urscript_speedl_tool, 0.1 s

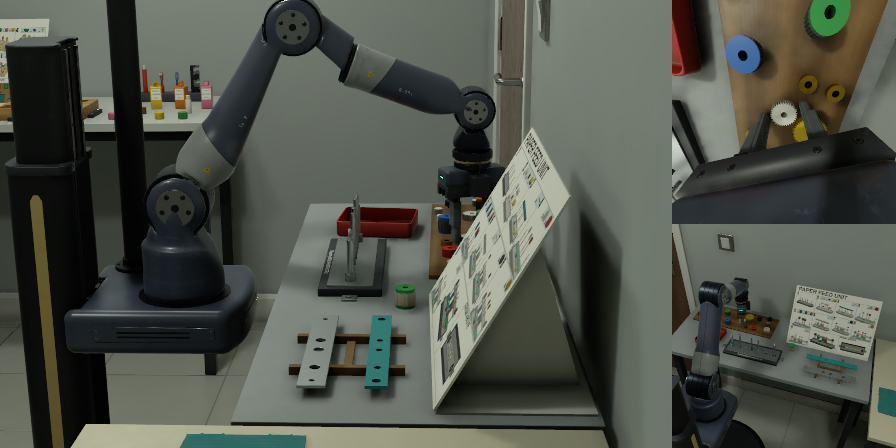R 228 546 1901, -1 100 0, 96 0 27, 45. Base. Camera 570, -1 27 96, 100 2 0

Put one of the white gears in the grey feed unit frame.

speedl(in_tool([0.000, 0.000, 0.000, 0.00, 0.00, 0.00]), a=5)
rq_move(244)
set_base([0.000, 0.000, 0.00])
